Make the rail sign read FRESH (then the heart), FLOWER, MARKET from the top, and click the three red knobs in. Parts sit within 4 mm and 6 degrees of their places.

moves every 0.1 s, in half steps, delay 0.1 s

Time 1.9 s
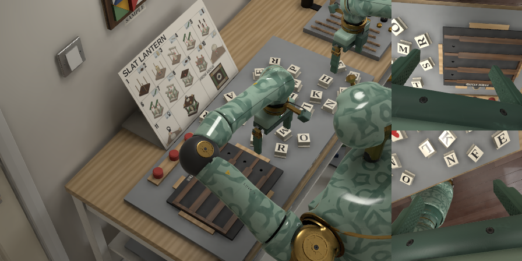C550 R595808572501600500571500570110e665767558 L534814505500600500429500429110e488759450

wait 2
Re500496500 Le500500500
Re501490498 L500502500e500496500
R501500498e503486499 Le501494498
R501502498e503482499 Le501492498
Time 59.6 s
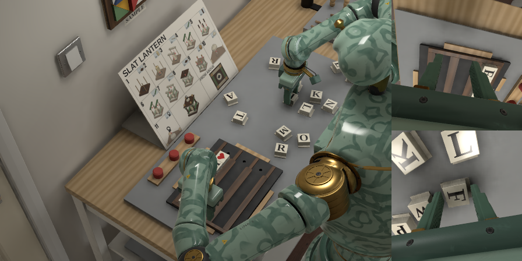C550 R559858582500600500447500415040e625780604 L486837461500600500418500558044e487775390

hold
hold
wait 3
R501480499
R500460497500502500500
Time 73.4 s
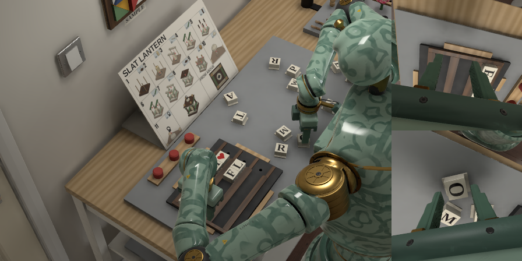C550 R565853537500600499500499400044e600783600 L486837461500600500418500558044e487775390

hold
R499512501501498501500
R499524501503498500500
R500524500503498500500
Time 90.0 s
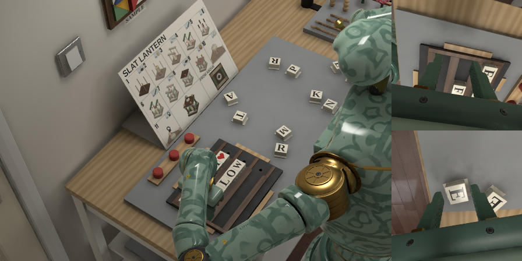C550 R613852603499600499409500542044e677768585 L486837461500600500418500558044e487775389

hold
hold
hold
R500512503501496499500
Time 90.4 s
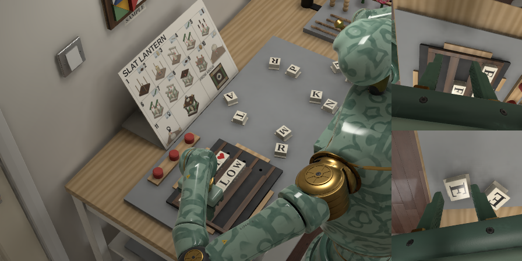C550 R614853604500600499409500542044e678768584 L486837461500600500418500558044e487775390

R498522504
R498522504
R501514501501498501500
R500506500
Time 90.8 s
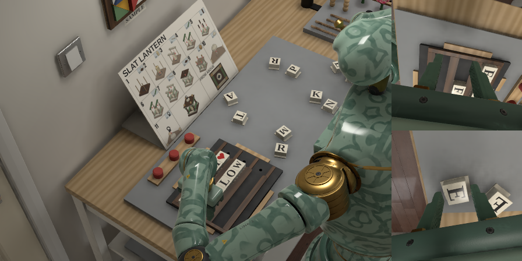C550 R614857605500600500408500540044e676768586 L486837461500600500418500558044e487775390

R500502500500500500500
R500500500
R501500499500500500460
R501498499500500500460
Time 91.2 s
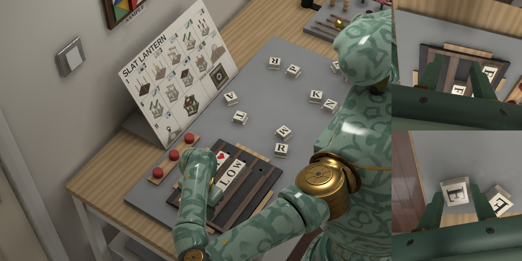C550 R614857605500600500408500540044e675768586 L486837461500600500418500558044e487775390

R501498499500500500467
hold
hold
R500500500
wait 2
R500478500
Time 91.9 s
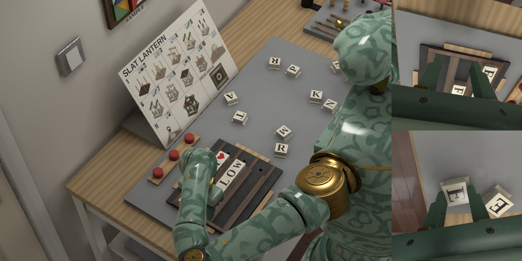C550 R614857605500600500408500540033e675768586 L486837461500600500418500558044e487775390

R497458497
R488458487
R473466474500502500500
R449478455500504500500
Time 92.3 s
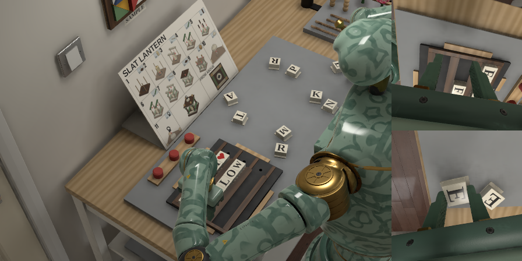C550 R612850603500600500409500540033e677767585 L486837461500600500418500558044e487775390

R427490437500504500500
R415496424499504499500
R408498419499506499500
R406498418499506501500e388508556
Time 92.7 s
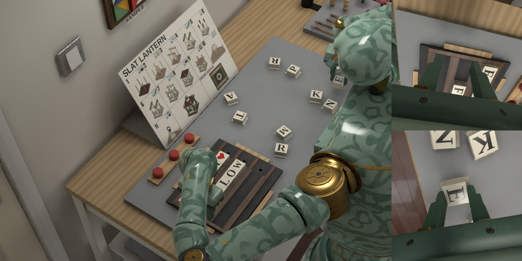C550 R593848586501600500410501544033e661769597 L486837461500600500418500558044e487775390

R405498416499506501500e375500551
R406498418499506501500e362500540
R406500418499506501500
R405498416499506501500
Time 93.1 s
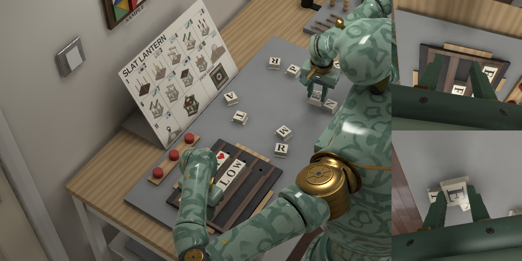C550 R575848570501600500412501548033e639769604 L486837461500600500418500558044e487775390

R405498416499506501500
R405498416499506501500
R405498416499506501500
R405498416500506503500
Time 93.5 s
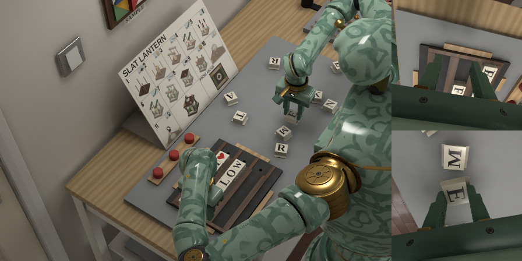C550 R555848552501600499414501551033e606770604 L486837461500600500418500558044e487775390

R405500416500506503500
R404498418499506501500
R406498421499506501500
R416498428499506501500
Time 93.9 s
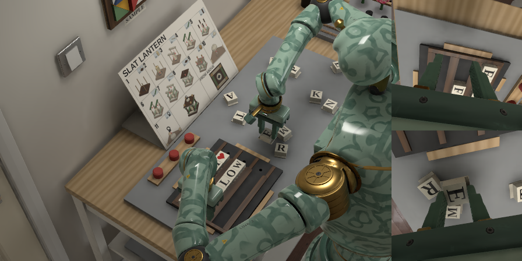C550 R532848531501600499417502555033e573771587 L486837461500600500418500558044e487775390

R428500438
R449514460500504503500
R470526479
R486524494
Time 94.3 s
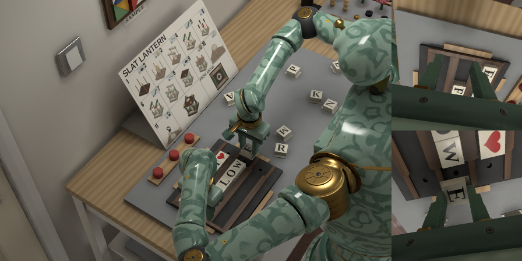C550 R521850521501600499418501558033e564773578 L486837461500600500418500558044e487775390

R496514501
hold
hold
hold
R501506501
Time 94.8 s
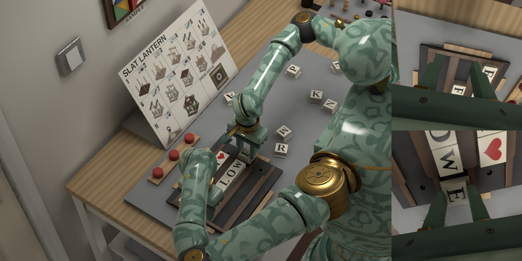C550 R520853521500600499418501558033e563776576 L486837461500600500418500558044e487775390

R503510500500498497500
R501510499
R499508496
R489504486
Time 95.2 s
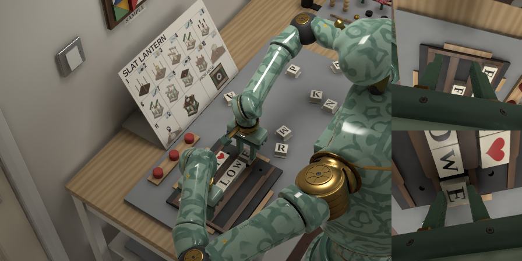C550 R520855521502600499418502557033e563777575 L486837461500600500418500558044e487775390

R480500472
R473500460
R470500457
R480498470500500503500
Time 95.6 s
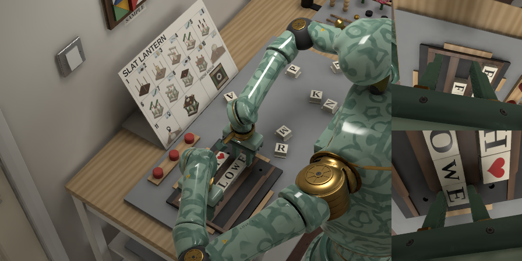C550 R516855515502600499418502557033e559778570 L486837461500600500418500558044e487775390

R491498484500500503511
R497498494
hold
hold
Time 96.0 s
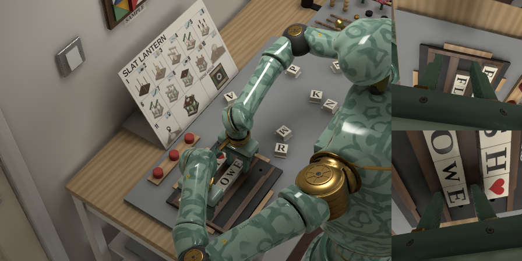C550 R513855511501600499418502557044e557778566 L486837461500600500418500558044e487775390

R500500500
hold
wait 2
R501484499
R504470502500504500500
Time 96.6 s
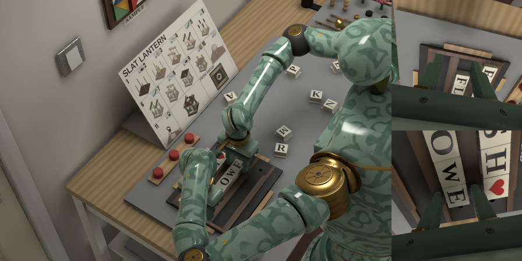C550 R513854511501600499418501557044e557778566 L486837461500600500418500558044e487775390

R522472512500522500500
R545482521500544500500
R568490535500570500500
R585496544500588500500
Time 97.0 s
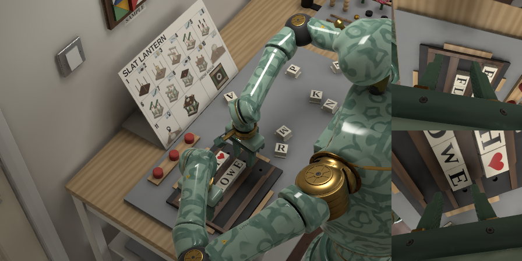C550 R522850515501600499440501580044e561771573 L486837461500600500418500558044e487775390

R593500547500594500500
R593502547501594501500
R581508542500582500500
R564516533500564500500
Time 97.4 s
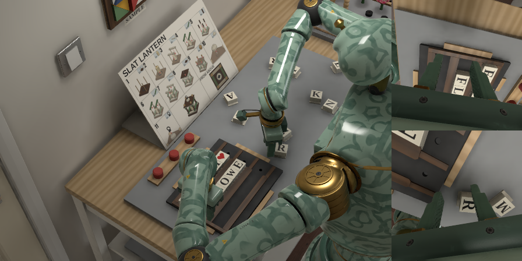C550 R541850525499600499503501600044e571765585 L486837461500600500418500558044e487775390

R542514521501542499500
R522508509501522499500
R510504502
hold
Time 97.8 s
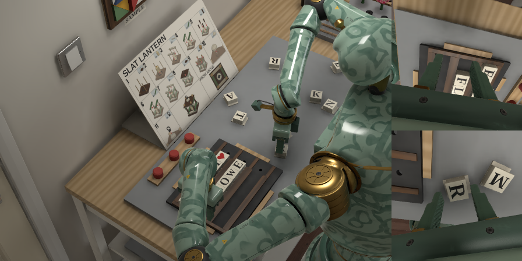C550 R546852528500600500523500597044e574765588 L486837461500600500418500558044e487775390

hold
hold
R503512500
R504524502
R504524502
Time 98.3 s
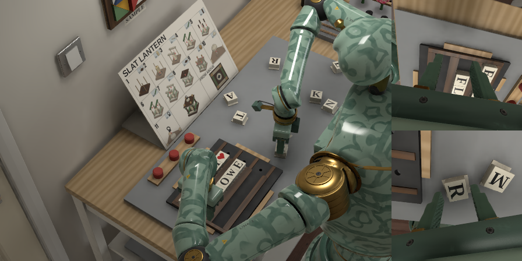C550 R547854528500600500523500597044e574766588 L486837461500600500418500558044e487775390

R503516500
R501508499
R501502499
hold
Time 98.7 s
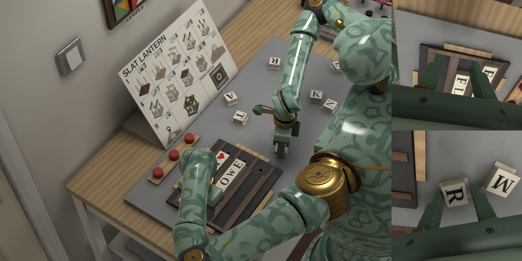C550 R547858528500600500523500597044e574769588 L486837461500600500418500558044e487775390

R500498500500502500460
R500498500500502500460
R501500499500500500460
R501500499
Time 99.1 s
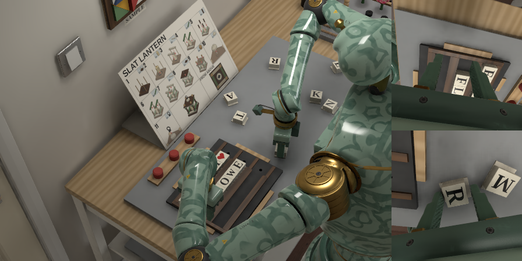C550 R547857528500600500524500597044e574769588 L486837461500600500418500558044e487775390

hold
R500498500500500500460
R500500500500500500490
R500500500500500500490
R503500500500500500490
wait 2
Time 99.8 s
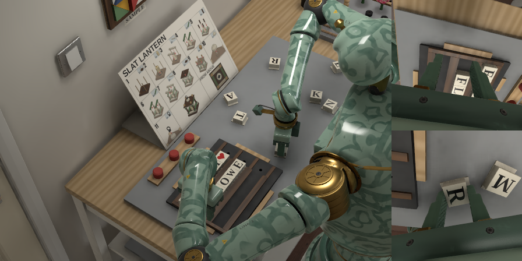C550 R547858528500600500524500597033e574769588 L486837461500600500418500558044e487775390

R500500500
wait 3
R500478500
R499460499500498500500
R490456495500486500500
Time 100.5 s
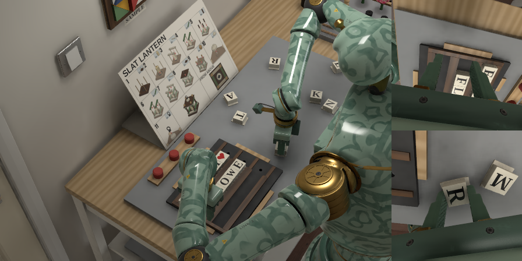C550 R547853528500600500523500597033e574766588 L486837461500600500418500558044e487775390

R476464492499470499500
R456478489500446497500
R438490484499424499500
R428496479499410499500
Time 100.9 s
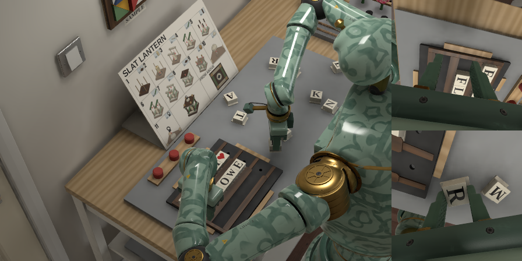C550 R538848526501600499484501599033e570764585 L486837461500600500418500558044e487775390

R426498479500404500500
R430498481499410501500
R441502484499424501500
R461514490500448503500
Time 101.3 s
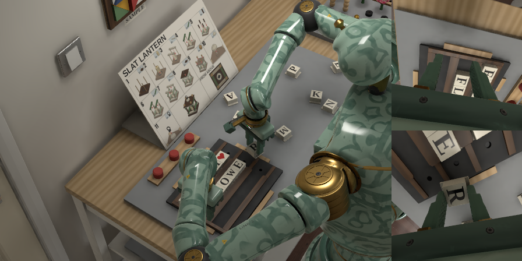C550 R524848522502600498432502573033e565768579 L486837461500600500418500558044e487775390

R478526494500468503500
R490524498
R497514500500496500500
hold
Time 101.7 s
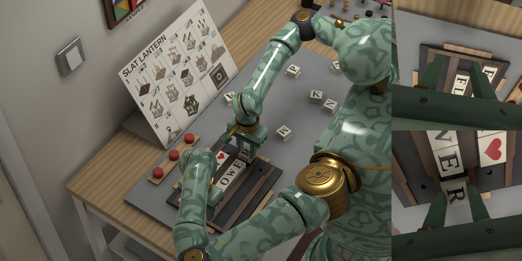C550 R520853520501600498418502557033e563773576 L486837461500600500418500558044e487775390

hold
hold
R501504501500500503500
R501510501497500506500
R501512499
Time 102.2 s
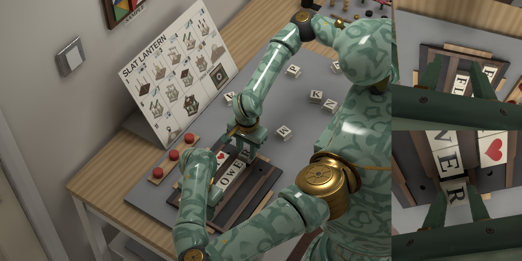C550 R520853521500600498418501557033e563774576 L486837461500600500418500558044e487775390

R499508496
R491504484
R481500471
R473500460
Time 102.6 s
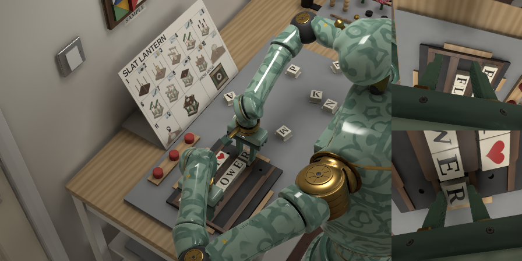C550 R519855519499600497418501557033e563776575 L486837461500600500418500558044e487775390

R469498458
R478498468
R491498484
R497498494
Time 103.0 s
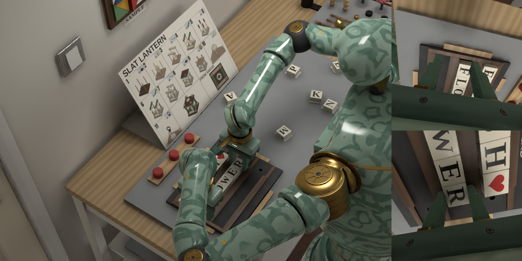C550 R513855511499600497418501557033e557777567 L486837461500600500418500558044e487775390

R499500499500500500511
R500500500
hold
hold
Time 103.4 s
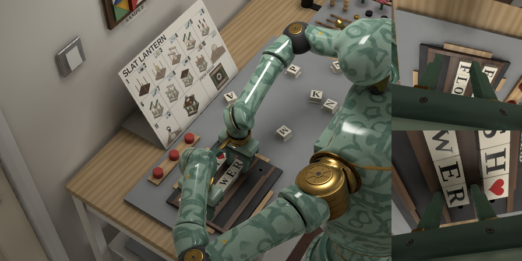C550 R513855511499600497418501557044e557777567 L486837461500600500418500558044e487775390

hold
hold
R501484499
R504470502500502500500
R519472518500504500500
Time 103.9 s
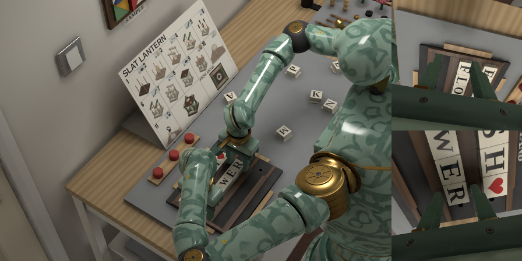C550 R513853511499600497418501557044e557776567 L486837461500600500418500558044e487775390

R539482535500508500500
R558490553501512499500
R574496565501514499500
R580498570501514499500e566494573
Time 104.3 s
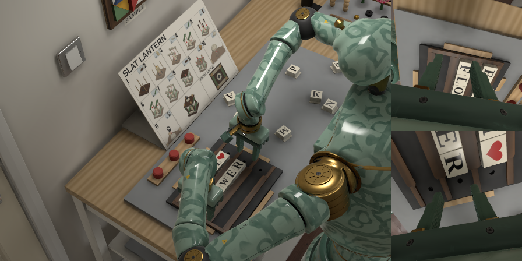C550 R522850520499600498422500563044e562772576 L486837461500600500418500558044e487775390

R581500572500514497500
R581500572500516497500
R580502570503516497500
R570510560503512497500
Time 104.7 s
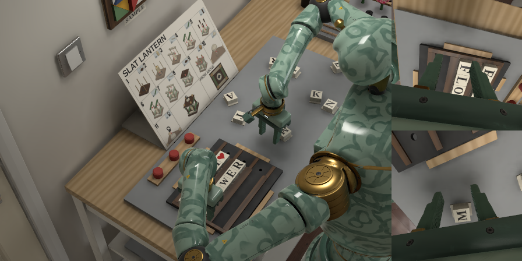C550 R542850537499600499431500572044e583770594 L486837461500600500418500558044e487775390

R554516548501510499500
R534516531501506499500
R518510516501504499500
R508504506
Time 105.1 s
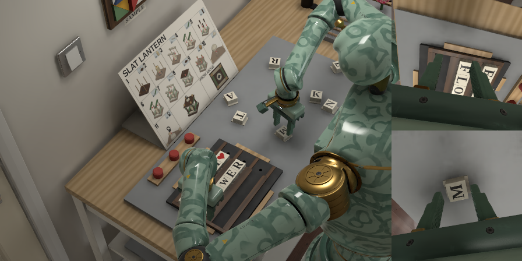C550 R550852545500600500435500576044e592771599 L486837461500600500418500558044e487775390

hold
hold
hold
R501512501500498500500
R504522504501498499500
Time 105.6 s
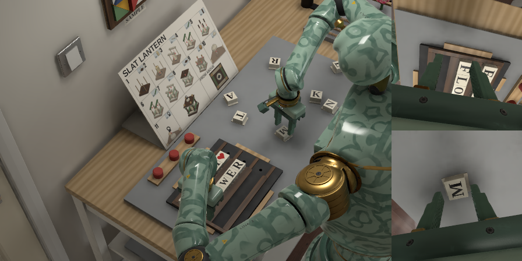C550 R550853545500600500435500576044e592771599 L486837461500600500418500558044e487775390

R503520503
R501514499
R501508499
hold
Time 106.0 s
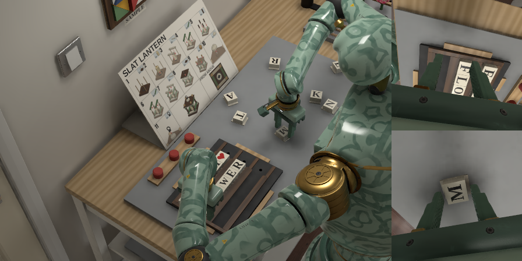C550 R550857545501600500434500575044e592774598 L486837461500600500418500558044e487775390

hold
R500498500500500500460
R500498500500500500460
R500500500500500500490
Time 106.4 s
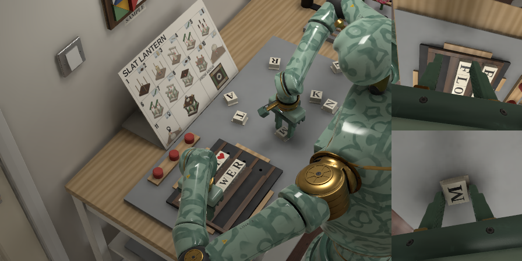C550 R550857545501600500434500575033e592774598 L486837461500600500418500558044e487775390

R500500500500500500490
R501498499500500500490
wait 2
R501500501
hold
R500500500
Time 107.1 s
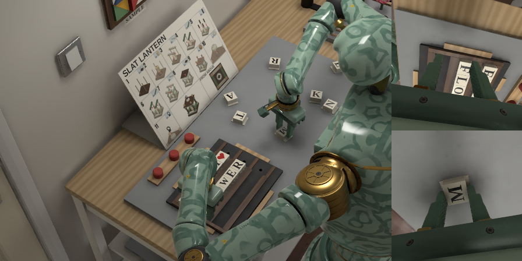C550 R550857545501600500434500575033e592774598 L486837461500600500418500558044e487775390

hold
hold
hold
R501478499
R501458499499498501500
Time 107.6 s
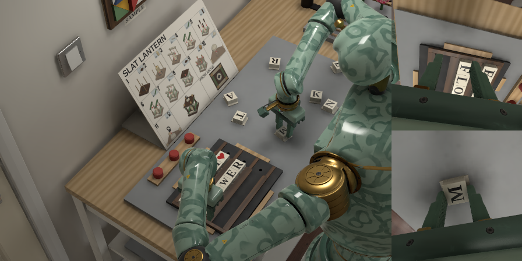C550 R550855545501600500434500575033e592773599 L486837461500600500418500558044e487775390

R497456494500486500500
R495466489500470500500
R491478481501448499500
R487490474500426497500
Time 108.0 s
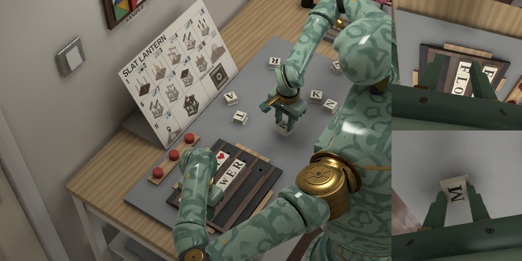C550 R550848544500600500423500564033e592768599 L486837461500600500418500558044e487775390

R483496470499412499500
R481500468499406499500
R480500467500404500500
R481500465500404500500
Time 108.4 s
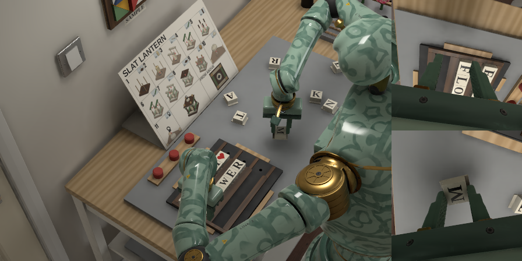C550 R546848537501600500400501501033e585770596 L486837461500600500418500558044e487775390

R483500467500404500500
R483498467500402500500
R481500465499402499500
R480500467499402499500
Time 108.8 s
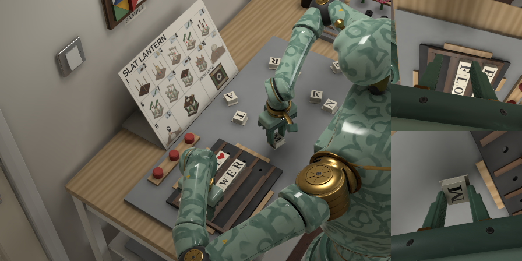C550 R542848530501600500425500434033e579773591 L486837461500600500418500558044e487775390

R480500467499402501500
R483498467499402501500
R483498467500404500500
R481500465500404500500
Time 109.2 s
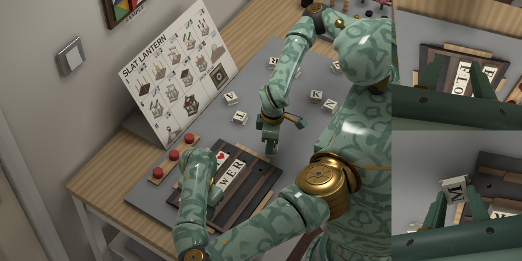C550 R537848523501600499490499401033e573777586 L486837461500600500418500558044e487775390

R481500465497402500500e482530475
R483500467497404500500
R484500471499414501500
R485502475500428500500
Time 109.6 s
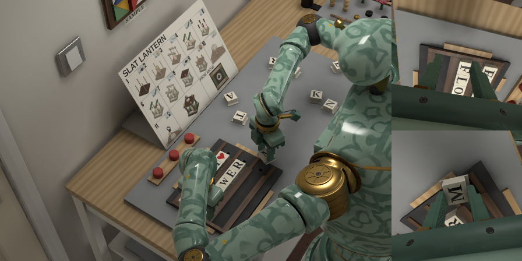C550 R533848515501600498558498419033e569782580 L486837461500600500418500558044e487775390

R492514483500450500500
R496526490499470501500
R499524496499486501500
R500514500
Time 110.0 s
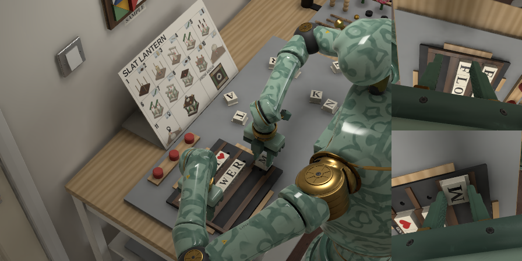C550 R531852512501600497582498442033e567787577 L486837461500600500418500558044e487775390

hold
hold
hold
R503504500499500501500
R503508500497500503500
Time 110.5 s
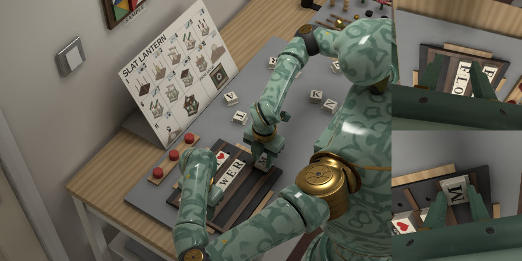C550 R531853512501600497582498442033e567788576 L486837461500600500418500558044e487775390

R501508499497500503500
R499506496
R491504484
R480500470
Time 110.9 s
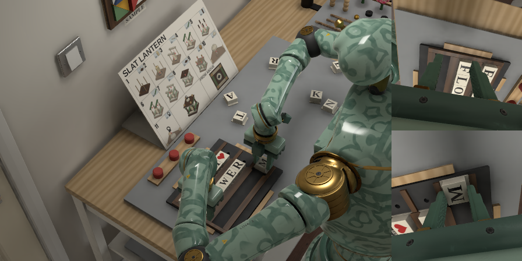C550 R531854511499600496582498442033e567790576 L486837461500600500418500558044e487775390

R470500457
R467500454
R477498467
R488498484500500503511
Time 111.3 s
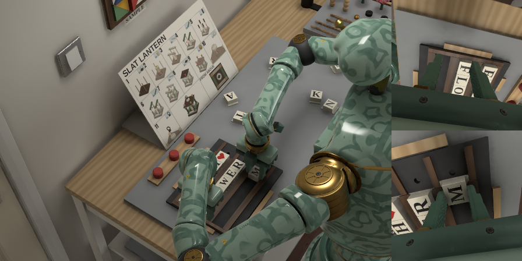C550 R525854502500600496582498442033e562790569 L486837461500600500418500558044e487775390

hold
R500500497
R501500499
hold
